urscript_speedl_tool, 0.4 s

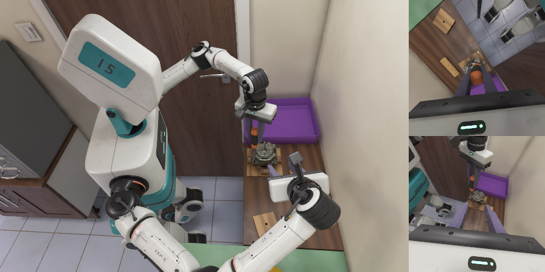R 125 646 408, -7 63 77, 100 0 8, 50. L 77 740 611, -1 100 0, -86 -1 51, 29. Base. Camera 970, -11 75 65, 99 15 0

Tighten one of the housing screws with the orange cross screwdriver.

speedl(in_tool([0.000, 0.000, 0.000, 0.00, 0.00, 0.00]), a=5) # right
rq_move(156) # right
speedl(in_tool([0.004, 0.002, 0.000, 0.01, -0.01, 0.60]), a=5) # left
rq_move(255) # left
set_base([0.000, 0.000, 0.000])
